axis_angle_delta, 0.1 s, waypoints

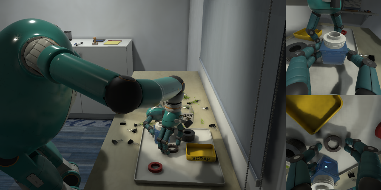R 467 -305 20, -1 0 -100, -87 -50 1, 58, tips 0 -38 145, 12 38 146, -12 36 146. L 457 -216 38, -16 -95 -26, -99 16 1, 51, tips 0 35 145, 12 -33 146, -12 -33 146. Base. Camera 129 -1133 558, 25 90 -35, 96 -27 -2

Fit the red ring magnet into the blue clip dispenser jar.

right position: -1.0 -0.8 3.0; rotation: -0.78 -0.57 -0.25 0.4; gripper: 5.9; thumb: 0.0 0.0 0.0; index: 0.0 0.0 0.0; middle: 0.0 0.1 0.0
left position: 0.0 0.0 0.0; rotation: -0.76 -0.53 0.38 0.6; gripper: 3.7; thumb: 0.0 -3.6 -1.4; index: 0.0 2.8 -0.8; middle: 0.0 2.8 -0.8
base: 0.0 0.0 0.0
